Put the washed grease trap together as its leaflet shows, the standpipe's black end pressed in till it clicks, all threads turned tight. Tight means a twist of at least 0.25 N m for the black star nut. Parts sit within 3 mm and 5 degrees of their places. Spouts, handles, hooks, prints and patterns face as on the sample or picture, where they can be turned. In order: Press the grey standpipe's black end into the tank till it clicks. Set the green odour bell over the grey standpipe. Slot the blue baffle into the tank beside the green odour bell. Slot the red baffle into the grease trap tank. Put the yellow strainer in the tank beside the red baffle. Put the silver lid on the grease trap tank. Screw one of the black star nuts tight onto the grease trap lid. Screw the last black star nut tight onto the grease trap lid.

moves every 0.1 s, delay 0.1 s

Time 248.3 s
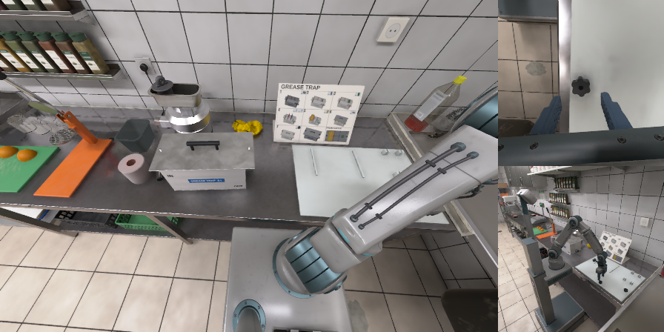C555 R646658311499600500492500600055e588535292 E503554

R500504500
R499509500499500500500e506504498
R499518500e513508496
R500525500e518511495
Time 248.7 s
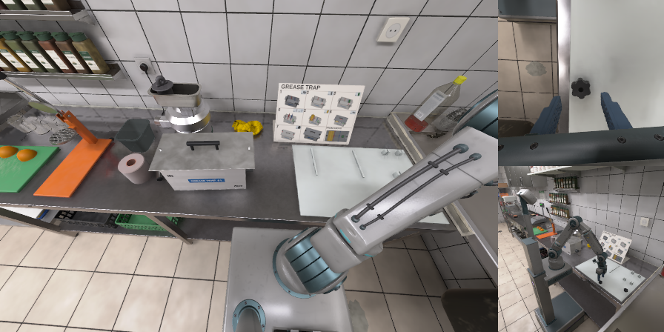C555 R646660311499600500492500600055e590535291 E503554

R500526500e519512495
R500523500e517511496
R500517500e513509497
R500511501e508506498
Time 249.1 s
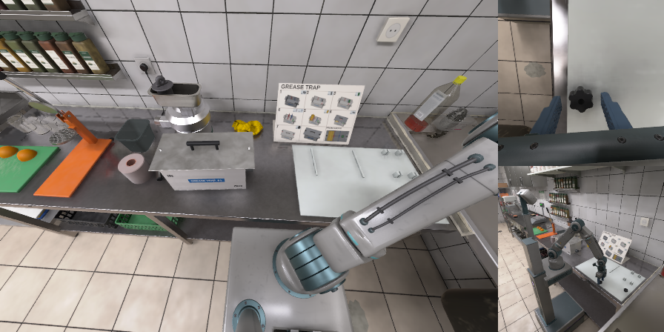C555 R646671311499600499492500600055e597540290 E503554

R500505500e504503498
hold
R500500500
R500500500500500499460
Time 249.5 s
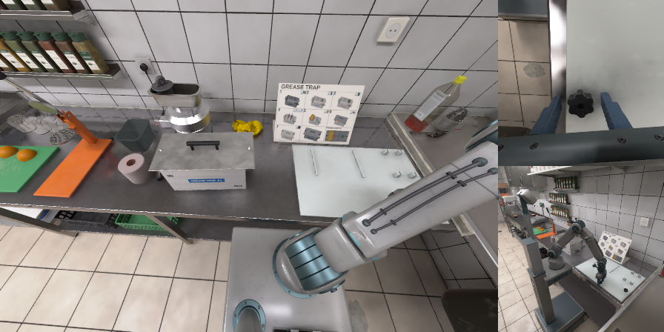C555 R646673311499600500492500600055e600542289 E503554

R500500500500500499460
R500500500500500500460
R500500500500500500490
R500499500500500500490
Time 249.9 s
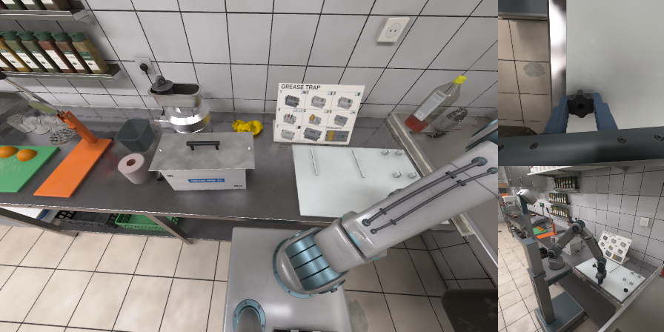C555 R646673311500600500492500600031e599542289 E503554

R500495500500500500490
R500489500e497494493
R500481500e494490488
R500476499
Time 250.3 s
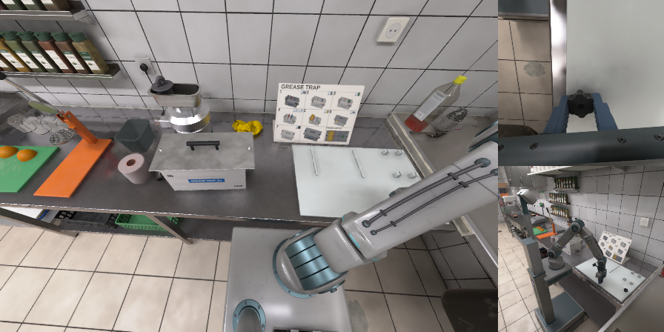C555 R646670311500600499492501600031e599541288 E503554

R500478500
R499485501
R500493500
hold
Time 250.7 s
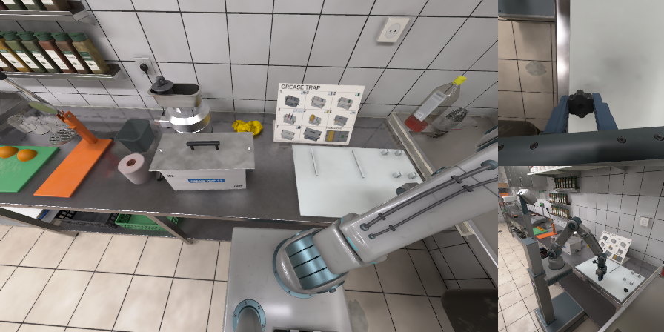C555 R646662311500600500492500600031e594536284 E503554

hold
hold
R499494501
R497487501500499500500
R491477503500497500500
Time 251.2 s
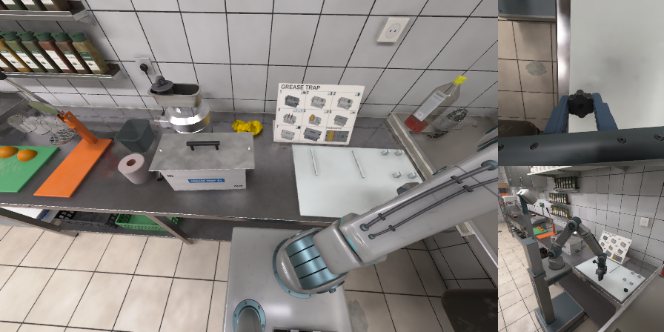C555 R646661311500600500492500600031e594536284 E503554

R484469506500495500500
R474465510500492500500
R465465513500489501500
R459468515500487501500
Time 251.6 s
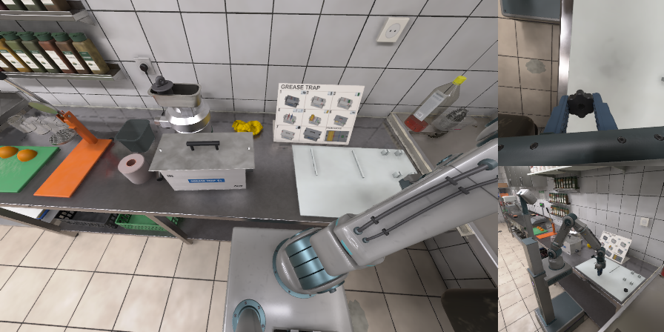C555 R639649314500600500484500599031e584529281 E503554

R456472517500486501500
R455476518500486500500
R454478518500487500500
R453480518500487501500
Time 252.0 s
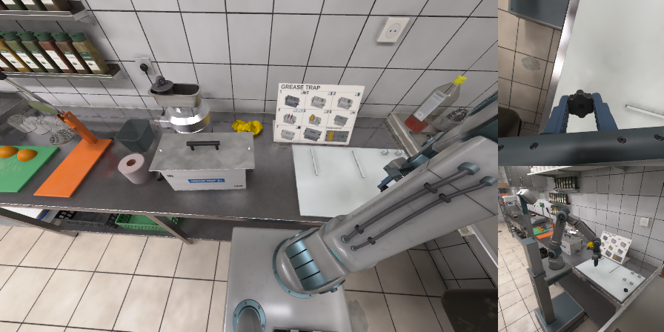C555 R621636321500600500465500594031e567521278 E503554

R452482518500487501500
R452484519500487501500
R451485519500487500500
R451486519500486500500
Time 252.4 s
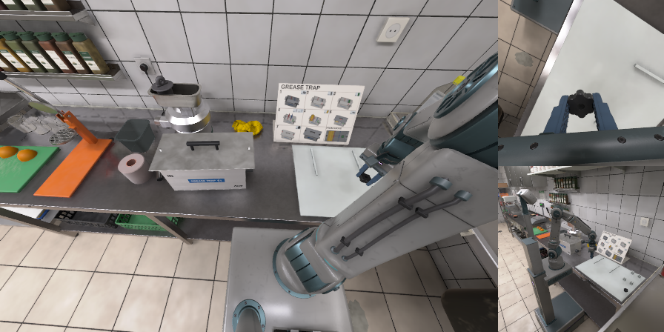C555 R600628329500600500447500585031e553518274 E503554

R451486519500486501500
R451488519500487501500
R451489519500487501500
R450489519500487501500
